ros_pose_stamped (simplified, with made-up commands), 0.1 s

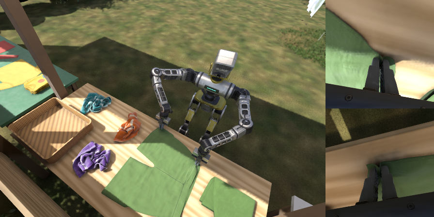R 472 -231 819, 18 -1 -98, 3 100 -1, 8. L 596 141 817, 17 0 -98, 2 100 0, 4. Base. Camera 1157 118 1936, -59 -30 -75, -51 86 6
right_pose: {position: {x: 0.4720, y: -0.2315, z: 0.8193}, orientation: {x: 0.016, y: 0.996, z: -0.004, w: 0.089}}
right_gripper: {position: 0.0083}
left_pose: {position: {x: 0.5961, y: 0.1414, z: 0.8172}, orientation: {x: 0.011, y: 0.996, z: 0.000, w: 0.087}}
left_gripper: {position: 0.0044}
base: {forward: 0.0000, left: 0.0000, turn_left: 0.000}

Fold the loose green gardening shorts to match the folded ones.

right_pose: {position: {x: 0.4654, y: -0.2310, z: 0.8333}, orientation: {x: 0.016, y: 0.996, z: -0.003, w: 0.089}}
right_gripper: {position: 0.0060}
left_pose: {position: {x: 0.5876, y: 0.1412, z: 0.8272}, orientation: {x: 0.011, y: 0.996, z: -0.001, w: 0.086}}
left_gripper: {position: 0.0064}
